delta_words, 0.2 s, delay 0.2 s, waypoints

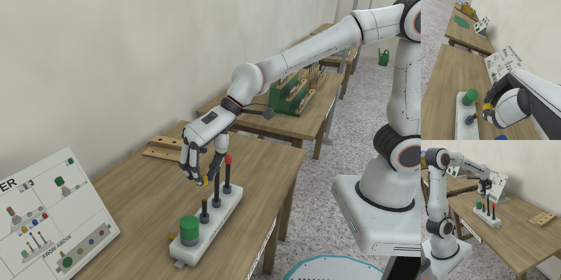R -13 489 691, -6 100 -6, -88 -8 -46, 14, tips 22 47 177, 33 82 178, 9 83 178, -14 61 79, -31 59 72. Base. Camera 697, 0 48 88, 100 -1 0

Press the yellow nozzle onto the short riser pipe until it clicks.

R right 1 down 33 near 3 tipaway 0 close 14t501515496i499494498m500493497r499500500l501500501 B500500500
